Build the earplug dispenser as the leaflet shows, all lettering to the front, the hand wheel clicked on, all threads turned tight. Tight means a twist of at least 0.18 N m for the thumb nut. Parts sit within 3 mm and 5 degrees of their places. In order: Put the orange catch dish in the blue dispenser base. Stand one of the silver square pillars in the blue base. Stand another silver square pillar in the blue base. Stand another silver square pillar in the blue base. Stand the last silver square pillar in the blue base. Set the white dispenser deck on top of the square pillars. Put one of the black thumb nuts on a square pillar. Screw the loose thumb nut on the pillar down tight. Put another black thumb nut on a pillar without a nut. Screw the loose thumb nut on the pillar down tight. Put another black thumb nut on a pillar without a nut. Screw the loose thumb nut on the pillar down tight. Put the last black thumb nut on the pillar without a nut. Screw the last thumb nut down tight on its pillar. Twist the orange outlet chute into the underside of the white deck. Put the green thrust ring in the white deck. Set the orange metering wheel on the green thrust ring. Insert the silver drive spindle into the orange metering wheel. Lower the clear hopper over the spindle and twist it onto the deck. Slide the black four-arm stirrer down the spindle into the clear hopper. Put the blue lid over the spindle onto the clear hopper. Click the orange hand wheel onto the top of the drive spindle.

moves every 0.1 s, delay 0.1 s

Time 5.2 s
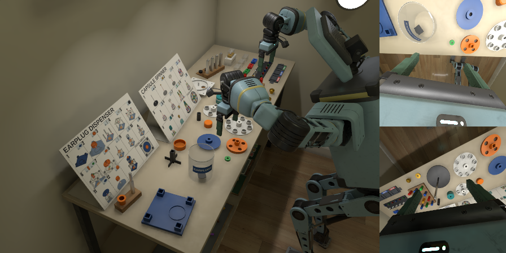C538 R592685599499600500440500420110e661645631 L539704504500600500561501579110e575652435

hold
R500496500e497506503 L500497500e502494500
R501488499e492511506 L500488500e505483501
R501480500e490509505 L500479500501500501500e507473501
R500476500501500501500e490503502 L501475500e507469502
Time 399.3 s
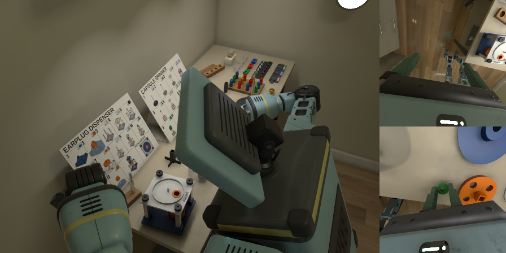C538 R544751514499600500503500600027e620680519 L451675356500600500542500591110e488618288

R484453481499502499500
R481455478500503499500
R479458476500503499500
R473470470500503499500
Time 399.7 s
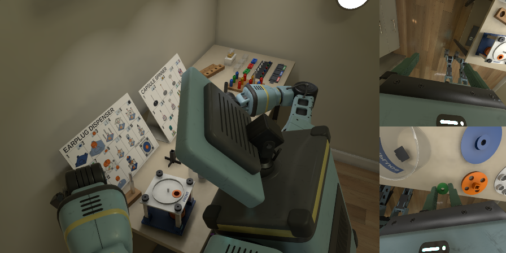C538 R538730507500600500506500600027e614676522 L451675356500600500542500591110e488618288

R468484463500504500500e452478512 Le500500501
R465493460500504500500
R464496460500505501500
R465497459499505500500
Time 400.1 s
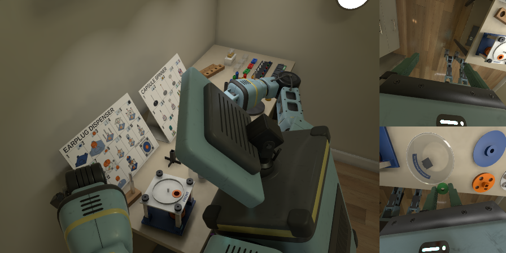C538 R524721490501600501512499599027e588665527 L451675356500600500542500591110e488618288

R465497459499504500500e441480495
R465497459499504501500e441481489
R465497459500505501500e442485485
R465498459500505501500e445487482
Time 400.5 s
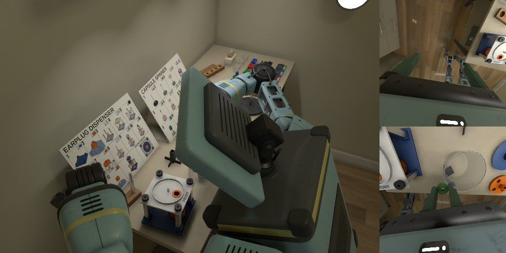C538 R511720474501600500518500598027e568659525 L451675356500600500542500591110e488618288

R465497459500504501500
R465497459499504500500
R466498460499504500500
R467498462500504501500
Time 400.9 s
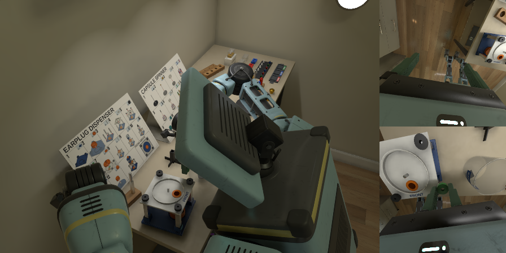C538 R494718454501600500526500597027e540654512 L451675356500600500542500591110e488618288

R470497465500504501500e465493472
R478498474
R486499484500502500500
R493500493
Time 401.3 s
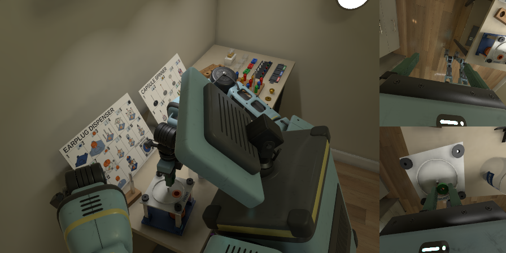C538 R484717441500600500530500595027e529652503 L451675356500600500542500591110e488618288

hold
hold
hold
R500505500500500501500
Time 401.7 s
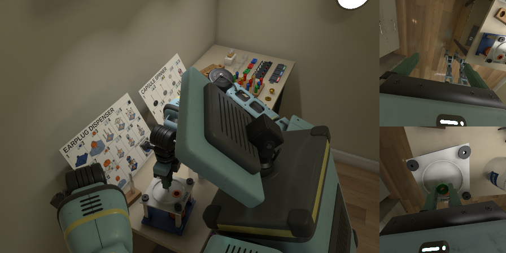C538 R482717439500600500531500595027e527652501 L451675356500600500542500591110e488618288

R500510501500500502500
R501511501
R500509500
R500506500
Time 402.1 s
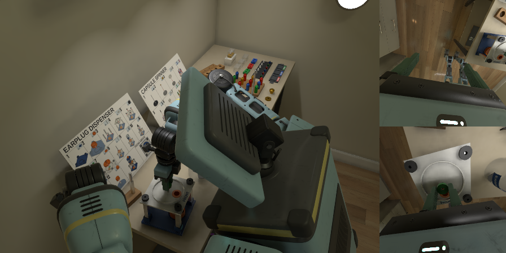C538 R482721439498600500531501595027e527654501 L451675356500600500542500591110e488618288

hold
hold
hold
R500501500
R500503500501500500500
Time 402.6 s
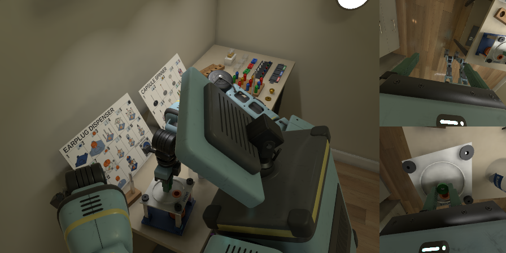C538 R482722439499600500531501595027e527655502 L451675356500600500542500591110e488618288

R500505500501500499500
R500506500
R500506500
R500506500
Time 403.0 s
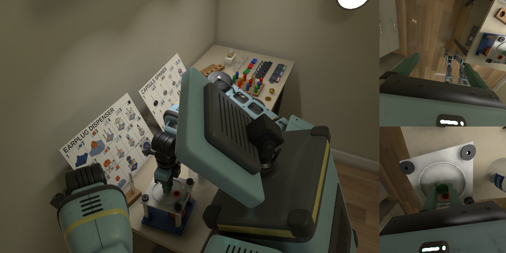C538 R482724439500600501531500595027e526655501 L451675356500600500542500591110e488618288

R500506500
R500506500
R500506500
R500505500
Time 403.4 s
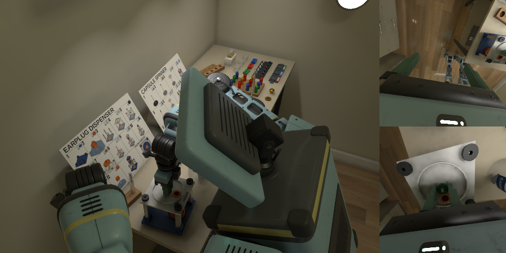C538 R482727439499600501531500595027e526657501 L451675356500600500542500591110e488618288

hold
R500500500
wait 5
R500500500500500500513
hold
hold
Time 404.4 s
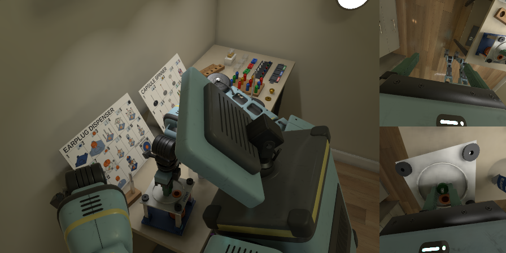C538 R482727439499600501531500595027e525657501 L451675356500600500542500591110e488618288

hold
hold
hold
R500489500
R502478502500500500503
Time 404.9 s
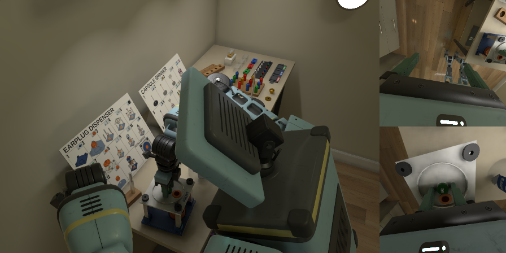C538 R482727439500600501531500595040e525657501 L451675356500600500542500591110e488618288

R509475512
R519479523500501500504
R527489534499502499500
R532499541499502499500
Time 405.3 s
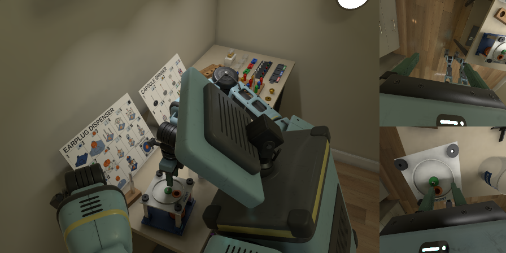C538 R487717446499600500532500595040e532653506 L451675356500600500542500591110e488618288

R534504543500502499500e548504530
R535502542501502500500
R535502542500502500500
R534503543500502499500
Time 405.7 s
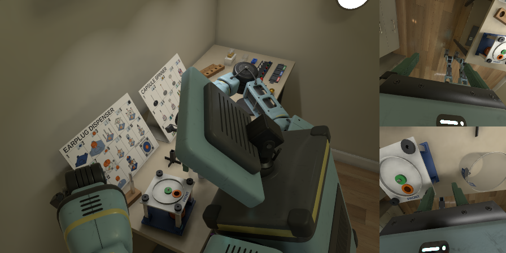C538 R504718467499600500535501594044e559657522 L451675356500600500542500591110e488618288

R534504543500502499500
R534504543501502499500
R535505543501502500500
R534505542500502500500
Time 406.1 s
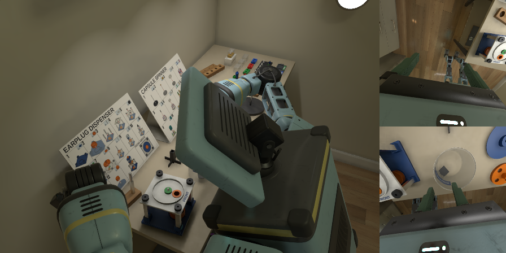C538 R518720486499600500538500592044e584665527 L451675356500600500542500591110e488618288

R534505543500502499500
R534505543500502499500
R534508542500502500500
R533511541501502500500
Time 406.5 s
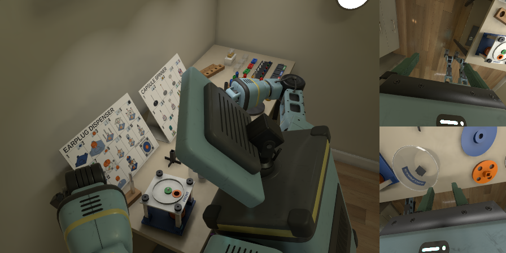C538 R533723505499600499541501591044e608673524 L451675356500600500542500591110e488618288

R533515541501502500500
R532518541500502500500e536518484 Le500500501
R532521540500502499500e531517484
R530523538501502500500e524513485
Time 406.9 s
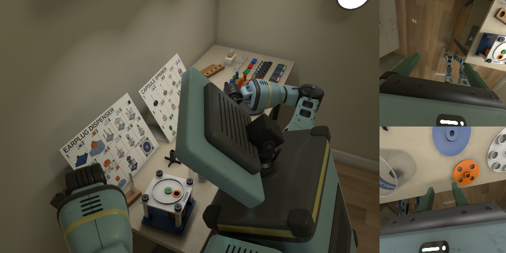C538 R547730522500600499543501590044e624681518 L451675356500600500542500591110e488618288

R527527533501502500500e519509487
R523529528e514507490
R516525520
R509517511
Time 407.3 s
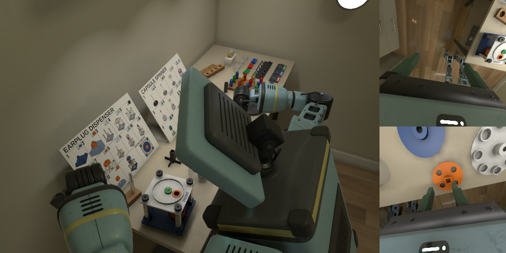C538 R556742535500600500545500589044e630684513 L451675356500600500542500591110e488618288

R504508505501501500500
hold
hold
hold
R500507500
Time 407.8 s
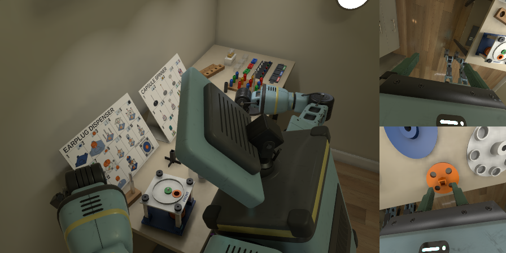C538 R557744536500600500546500589044e631684513 L451675356500600500542500591110e488618288

R500514500499499500500
R500519500
R500520500
R500518500
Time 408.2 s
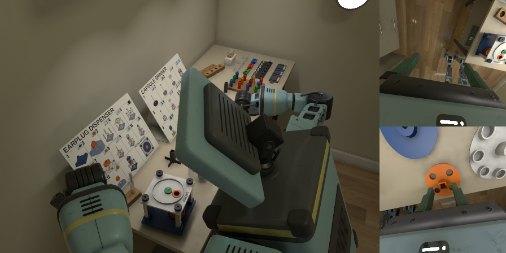C538 R557750536500600499545501589044e630683514 L451675356500600500542500591110e488618288

R500513500
hold
R500502500
hold
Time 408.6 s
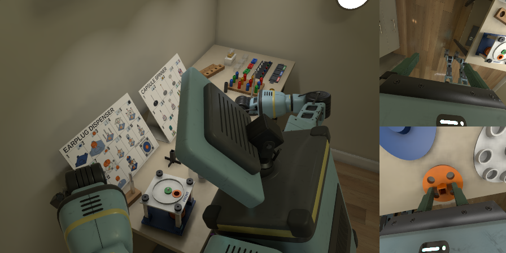C538 R557755536500600499545501589044e629682514 L451675356500600500542500591110e488618288

R500500500500500500466
hold
hold
hold
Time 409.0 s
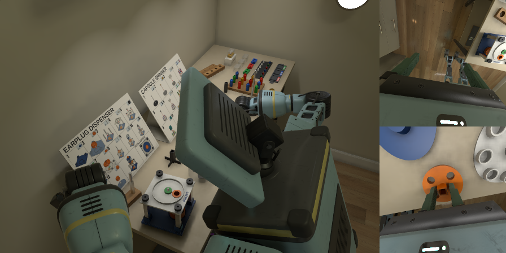C538 R557755536500600500545501589020e629682514 L451675356500600500542500591110e488618288

hold
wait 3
R500489500e502504498
R500475500e503504497
R500460500e504502497
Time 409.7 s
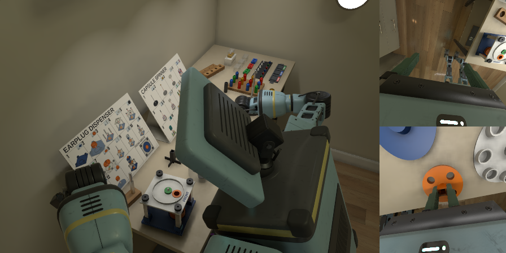C538 R557752536500600500545500589020e630684513 L451675356500600500542500591110e488618288

R499450500e501500499
R498446497e499500501
R494448493e493497505
R483462480500499499500e486494510
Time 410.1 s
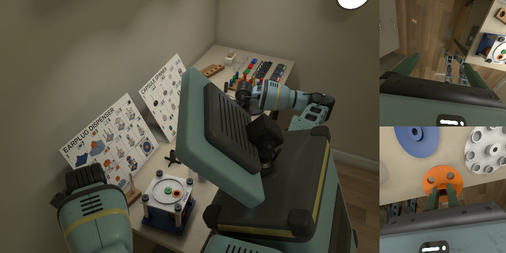C538 R557730535499600500545500589020e630683513 L451675356500600500542500591110e488618288

R472476467500498499500
R467484460500498499500
R466487458500498500500
R466488457500498500500
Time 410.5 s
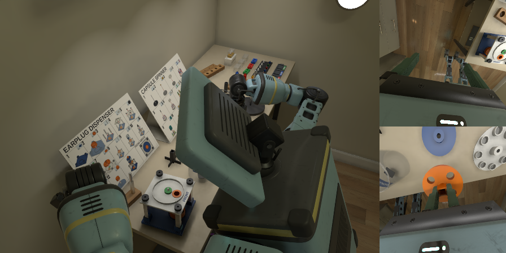C538 R545720521501600500543499590020e619678520 L451675356500600500542500591110e488618288

R466489457500498500500
R465492457499498500500
R465494457499498500500
R465496457500498501500e451478508
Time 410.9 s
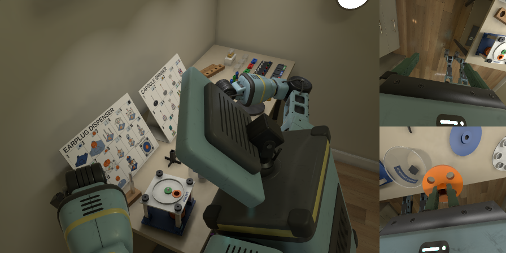C538 R531716502501600500540499592020e600670526 L451675356500600500542500591110e488618288

R465496457500498501500e447476504
R465496457500498500500e445477501
R466496457499498500500e442481495
R465496457e443482491
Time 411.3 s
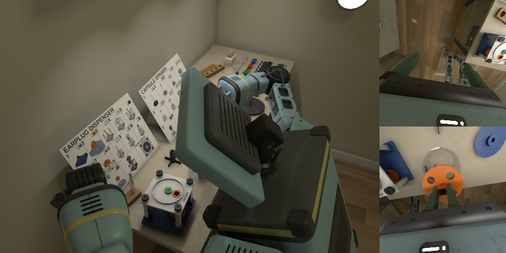C538 R518715486501600501538499593020e582662527 L451676356500600500542500591110e488618288

R465496457500498501500e442484486
R465496457500498501500e443485481
R465497457500498500500e446486478
R465496457499498500500
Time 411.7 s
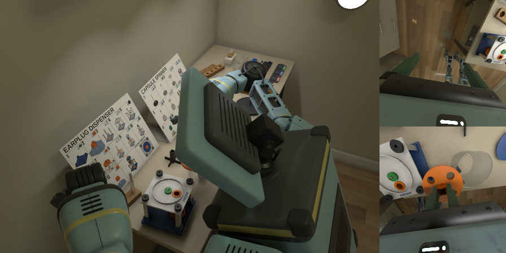C538 R501713464501600501535499594020e551653518 L451675356500600500542500591110e488618288

R466496457499498501500
R468497459500498501500
R470497463
R477497472500499500500
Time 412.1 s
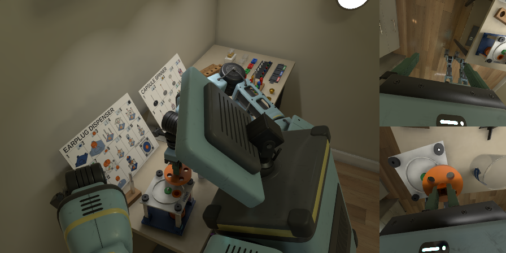C538 R489712448501600500532499595020e536651508 L451675356500600500542500591110e488617288

R486498482e485496485
R494499492e494495492
Re499498498
hold
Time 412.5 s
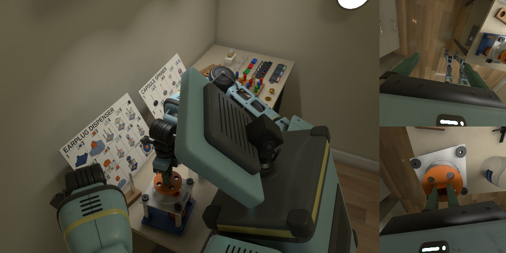C538 R482711439501600501531499595020e528650500 L451676356500600500542500591110e488618288

hold
R500506500499499500500
R500513500
R500515501499500501500
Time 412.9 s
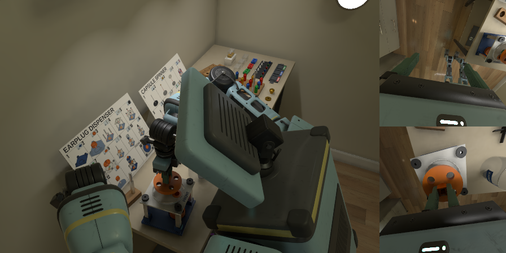C538 R482712439501600500531500595020e528650501 L451675356500600500542500591110e488618288

R500512500
R500507500
hold
hold
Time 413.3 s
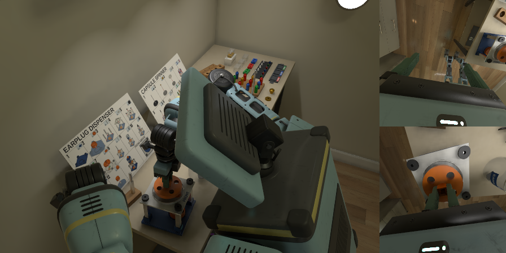C538 R482717439500600499531501595020e527653502 L451675356500600500542500591110e488618288

R500500500
R500502500
R501504500500500499500
R501505500
R500506500
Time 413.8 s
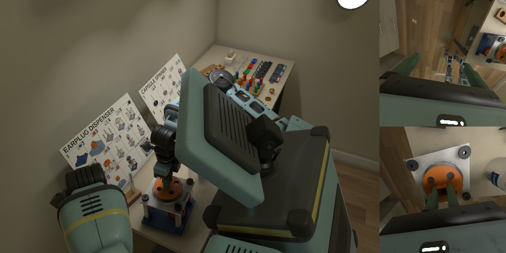C538 R482718439500600499531501595020e527654502 L451675356500600500542500591110e488618288

R500506500
R500506500500501500500
hold
R500500500500500500500
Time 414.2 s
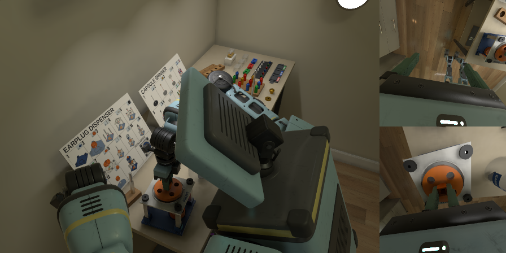C538 R482720439501600499532501595020e527655502 L451675356500600500542500591110e488618288

hold
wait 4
R500500500500500500513
hold
hold
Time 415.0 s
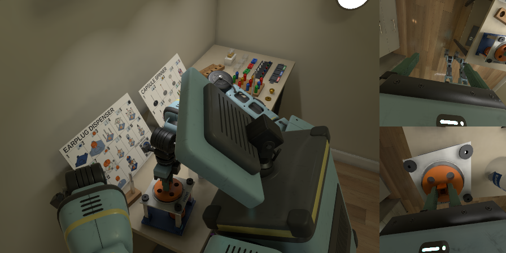C538 R482720439501600499531501595032e527655502 L451675356500600500542500591110e488618288

hold
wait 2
R500490500
R498479501
R488474506500503500500
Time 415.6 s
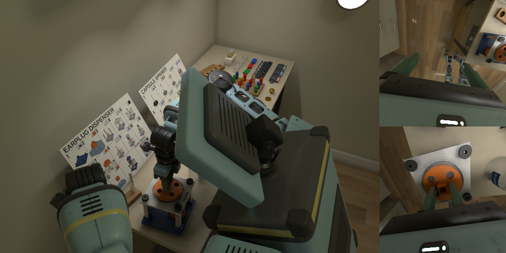C538 R482716439500600499531501595033e527653501 L451675356500600500542500591110e488618288

R477477512501505500503
R465490518501508500500
R457504522501510500500
R454512524500510500500
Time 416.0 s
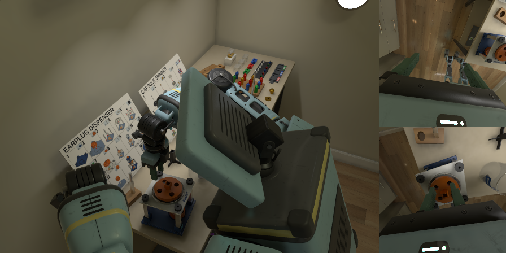C538 R470710445500600500540500592036e526652499 L451675356500600500542500591110e488618288

R454513524500510500500
R457512522501510501500
R461510520501509501500
R470508515500506501500
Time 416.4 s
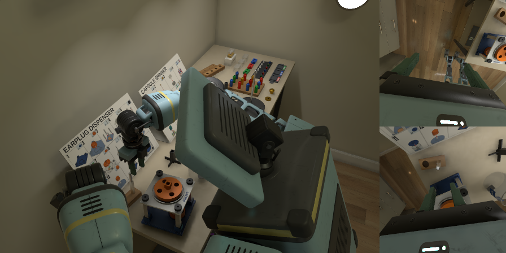C538 R449716456501600500554500584036e517658491 L451675356500600500542500591110e488618288

R480506510500504501500
R490503505
hold
hold
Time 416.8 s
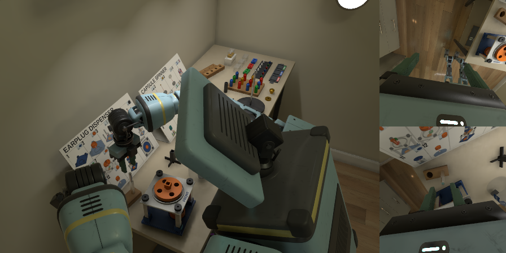C538 R444717458500600500557500582036e515660489 L451675356500600500542500591110e488618288

hold
R500508500
R500517501e500504501
R500523501
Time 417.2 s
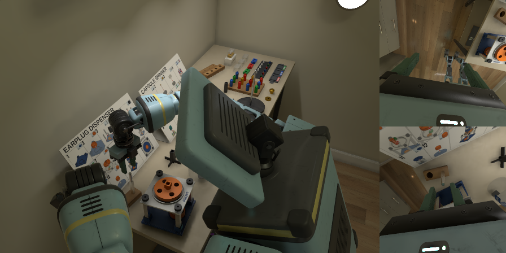C538 R444720458500600500557500582036e515661489 L451675356500600500542500591110e488618288

R500523500
R500524499
R500523500
R500524500
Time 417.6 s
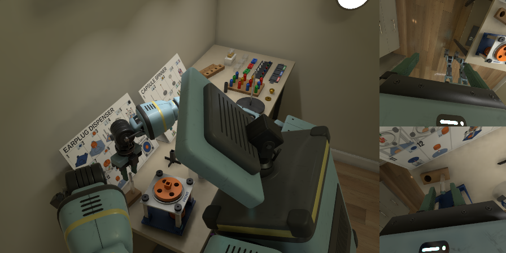C538 R444731458500600500557500582036e514666489 L451675356500600500542500591110e488618288

R500523500
R500520500
R500515500
R500508500
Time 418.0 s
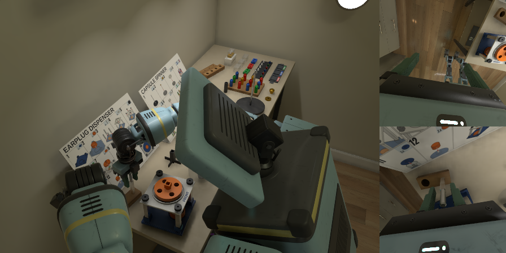C538 R444740458500600500557500582036e513671489 L451675356500600500542500591110e488618288

R500502500
hold
R500500500500500500464
hold
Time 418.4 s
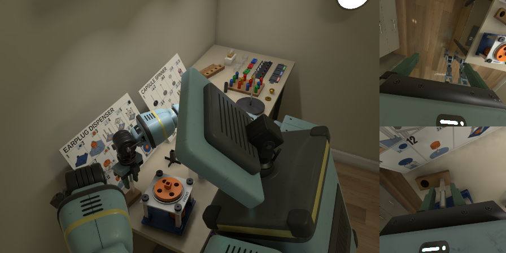C538 R444740458500600500557500582028e513671489 L451675356500600500542500591110e488618288

hold
hold
hold
hold
R500491500
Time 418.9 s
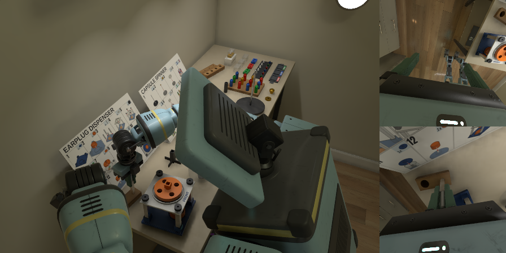C538 R444740459500600500557500582011e513671489 L451675356500600500542500591110e488618288

R500480500
R503467498
R507458496500498500500
R514455493501496500500
